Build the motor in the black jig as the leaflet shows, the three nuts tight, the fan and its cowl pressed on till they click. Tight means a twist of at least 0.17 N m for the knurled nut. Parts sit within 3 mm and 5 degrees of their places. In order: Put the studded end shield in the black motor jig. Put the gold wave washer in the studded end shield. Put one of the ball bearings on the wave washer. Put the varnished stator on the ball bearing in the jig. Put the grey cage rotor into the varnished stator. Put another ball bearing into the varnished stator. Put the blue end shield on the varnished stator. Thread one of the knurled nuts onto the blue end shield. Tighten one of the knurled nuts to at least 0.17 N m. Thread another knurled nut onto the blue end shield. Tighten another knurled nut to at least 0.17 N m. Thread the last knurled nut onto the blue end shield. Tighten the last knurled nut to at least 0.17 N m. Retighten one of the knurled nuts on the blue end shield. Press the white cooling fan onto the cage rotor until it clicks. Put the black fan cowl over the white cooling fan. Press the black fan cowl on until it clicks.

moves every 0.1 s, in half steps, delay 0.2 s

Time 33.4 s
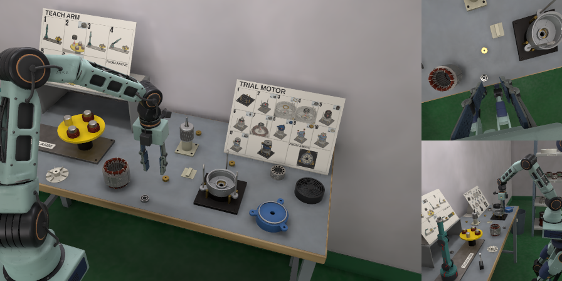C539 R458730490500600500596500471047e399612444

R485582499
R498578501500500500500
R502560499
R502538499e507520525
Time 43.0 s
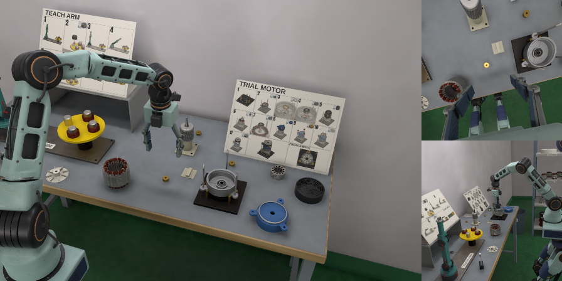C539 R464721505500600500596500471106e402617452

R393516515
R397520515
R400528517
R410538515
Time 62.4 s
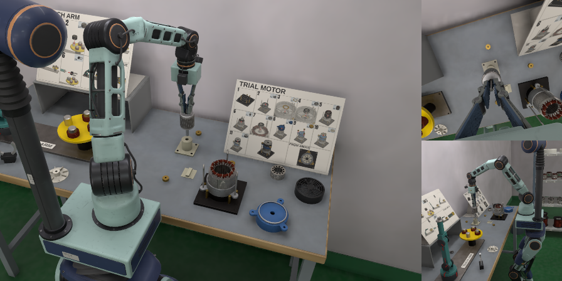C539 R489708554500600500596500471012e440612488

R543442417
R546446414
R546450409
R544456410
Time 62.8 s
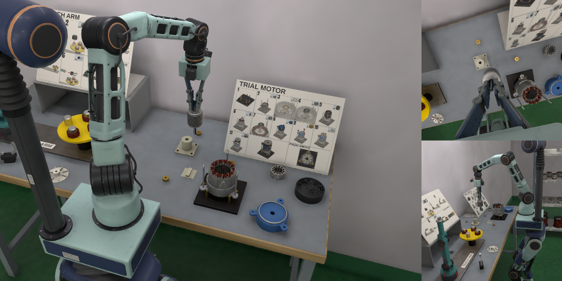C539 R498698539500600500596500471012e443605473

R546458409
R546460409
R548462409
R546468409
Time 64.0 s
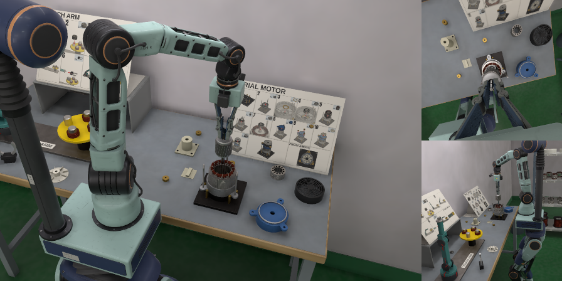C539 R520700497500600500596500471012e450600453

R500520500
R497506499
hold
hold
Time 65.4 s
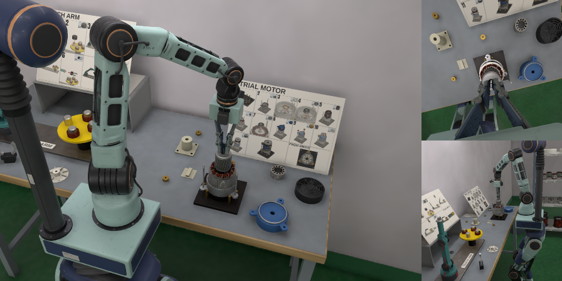C539 R521712497500600500596500471012e450602463

R500528500e510508522
R498518501e507508513
R499506498e504504505
Re502500499
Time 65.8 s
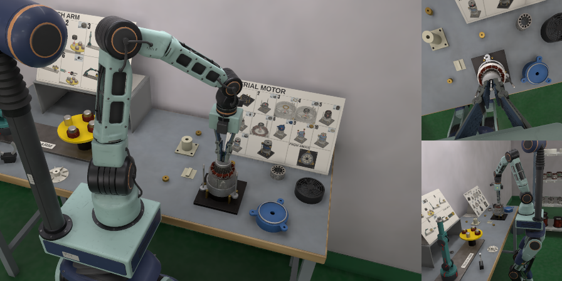C539 R521721497500600500596500471012e452604468

R500492500
hold
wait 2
R500498500
R500506500
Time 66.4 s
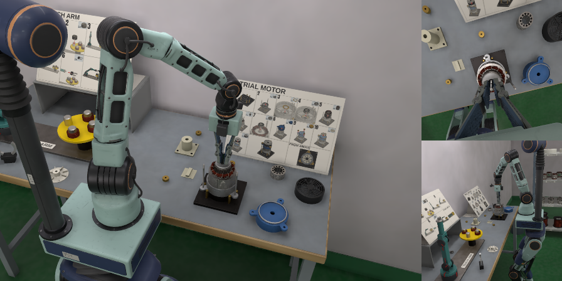C539 R520722497500600500596500471012e452604468

R500516500
R500522500
R500520500
R500514500
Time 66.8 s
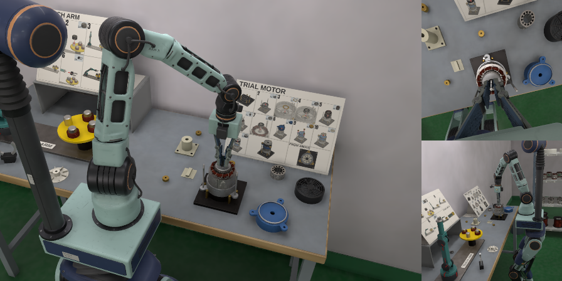C539 R521726497500600500596500471012e453605472

R500504500
hold
hold
R500502500500500500512
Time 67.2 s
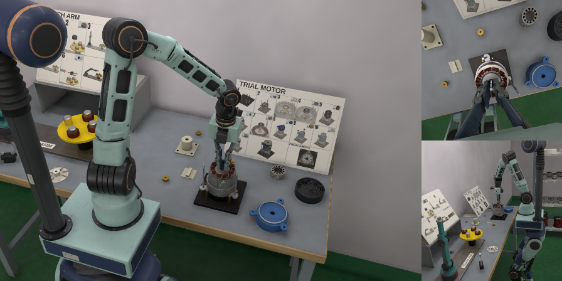C539 R520729497500600500596500471012e454606473

hold
hold
hold
hold
hold
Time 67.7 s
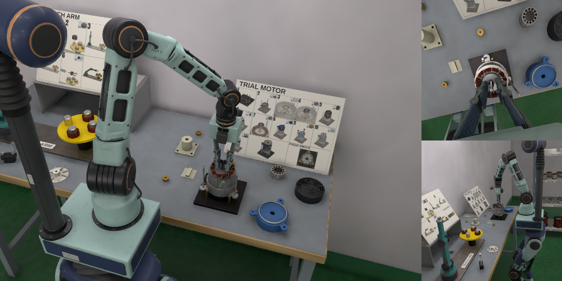C539 R521729497500600500596500471024e454606474

R499492498
R500476500
R500458500
R500446500
R494446502
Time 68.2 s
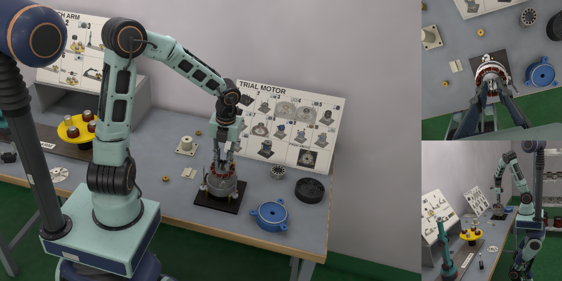C539 R521724497500600500596500471024e453604470

R487454507
R473466518
R452476532
R431486544500498500503
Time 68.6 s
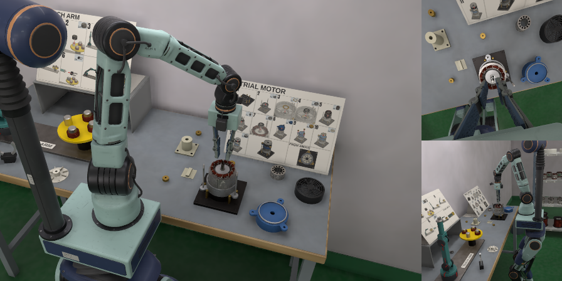C539 R519715498500600500596500471024e450601461

R416494551
R409500556501498502505
R408504558
R407504561501498502500
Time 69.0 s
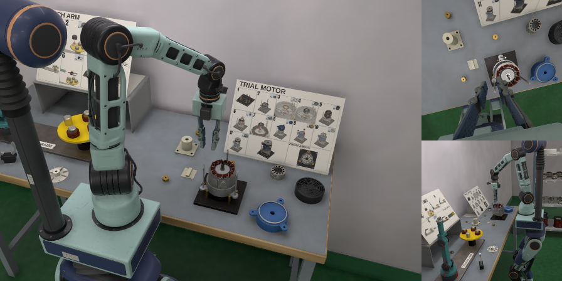C539 R503712507501600500596499472028e447600453

R406504559
R408504558501498502505
R408504558
R410504558
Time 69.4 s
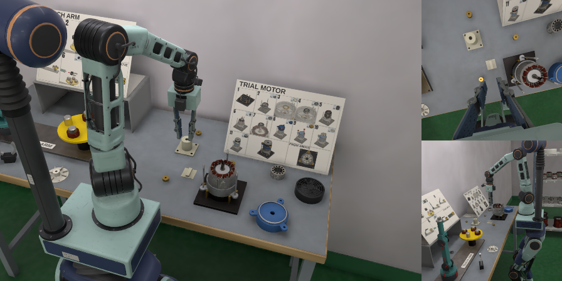C539 R480713522501600500596499473034e444600454

R410504558503498501500
R410504558503498501504
R410504558e463510532
R406504559502500499503
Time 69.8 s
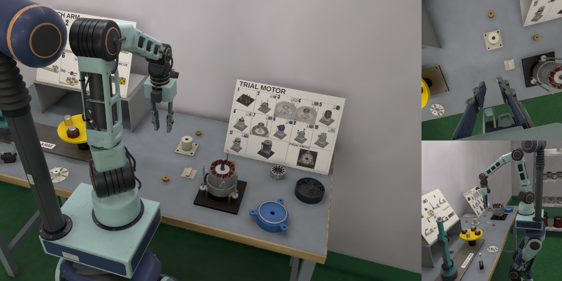C539 R463714532501600500597499474036e439601460

R406504559504498499500
R410504558
R409504560503498501500
R409506560503498501505
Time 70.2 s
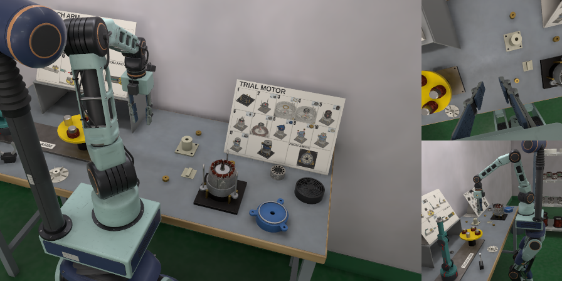C539 R442715545502600501597499475042e430604468

R408506558
R408504558504498501500
R406504559
R406504559506498498500e447534536
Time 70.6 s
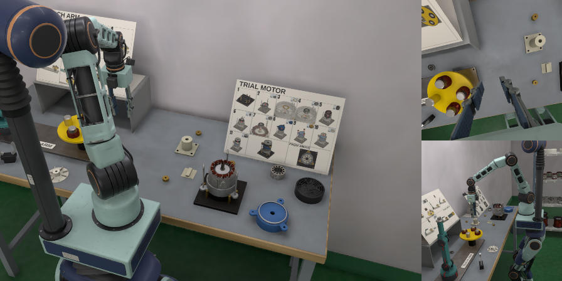C539 R422716557502600502597499476047e421609477

R411506559e446538534
R406506559506500500500
R408508558506500500500
R408510556508498499500
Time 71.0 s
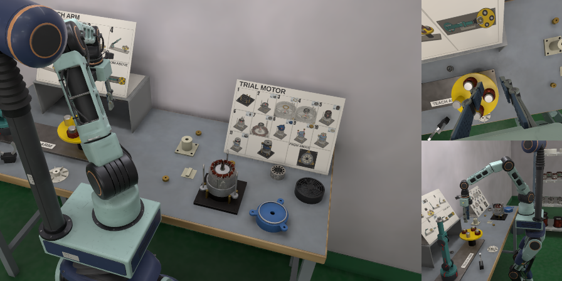C539 R402717570503600505597498477047e410618485

R407518554508500497500
R409530547510502499500
R408546541512504498500
R418560533513504500500
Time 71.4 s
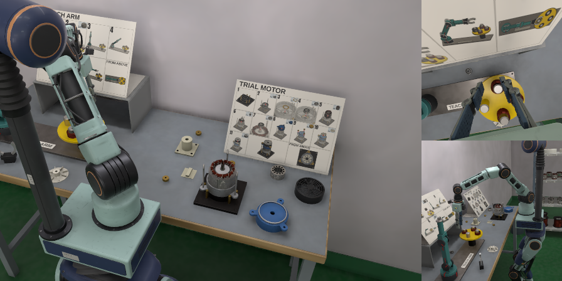C539 R379721582505599510597497476047e399630493

R430574531515504499500
R449586531515504501500
R468594529515504501500
R483586525513502500500e470548506
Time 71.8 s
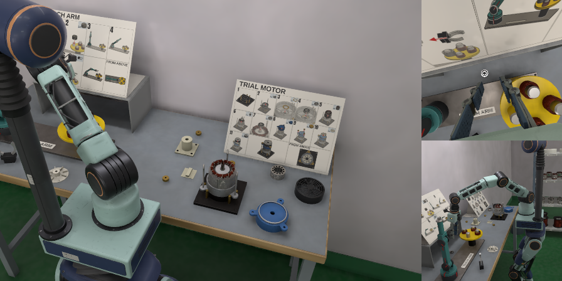C539 R364737589507598519596498472047e390643497

R495564515
R501540508504500501500
R501522504
R500510500
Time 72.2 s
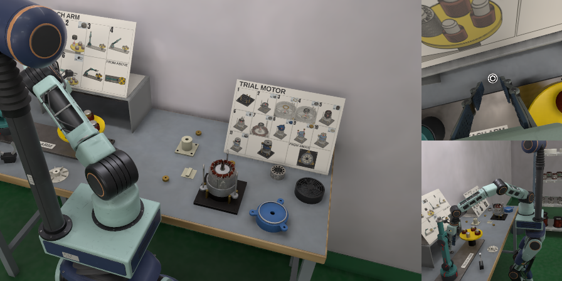C539 R361751592508597524596499471047e385652499

hold
hold
hold
hold
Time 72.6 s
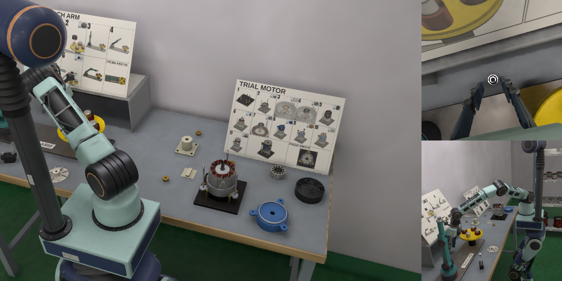C539 R361753593507597524596500471047e385652499

hold
R507510508
R512520515
R509526514
R505526509
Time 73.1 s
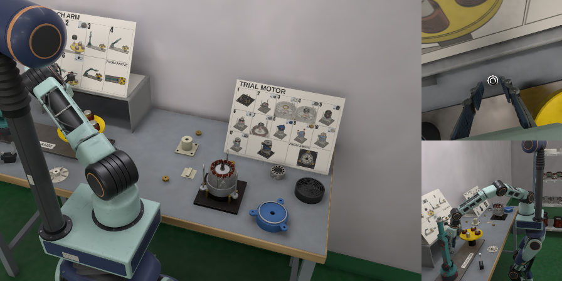C539 R363755594507597524596500471047e386654501

R503522503
R501516502
R500510500
R500506500
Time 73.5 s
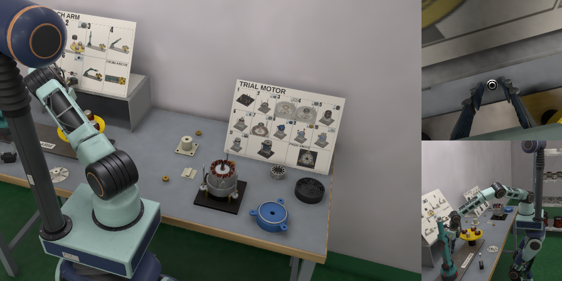C539 R363760595507597524596500471047e386657503

hold
hold
R500500500500500500474
hold
hold
